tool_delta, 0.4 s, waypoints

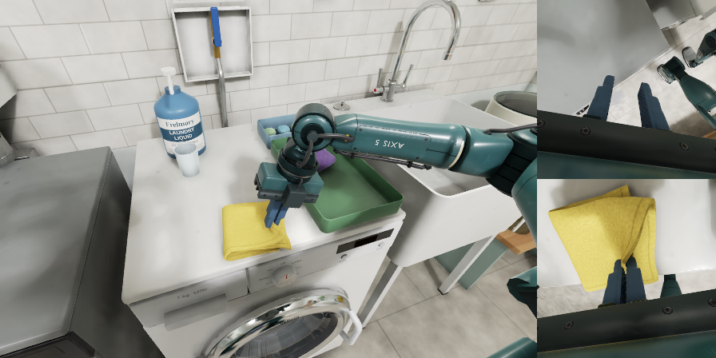R 7 383 341, -30 95 -7, 93 30 20, 3. L -430 283 147, 8 99 15, 88 0 -48, 32. Base. Head -20 39. Camera 1276, 0 63 78, 100 0 0

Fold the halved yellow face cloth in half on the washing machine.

R498512511500500500540 L500499500500500501500 B500500500
